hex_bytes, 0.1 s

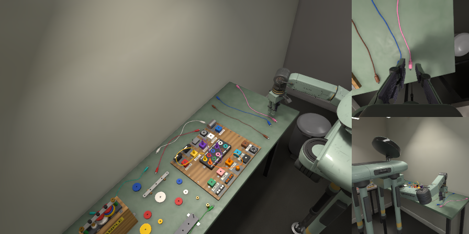R 434 1049 947, 1 100 0, 86 -1 51, 24. Base. Camera 1129, -10 73 67, 99 14 0

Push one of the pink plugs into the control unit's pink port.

7E780386B800800800D26800800800
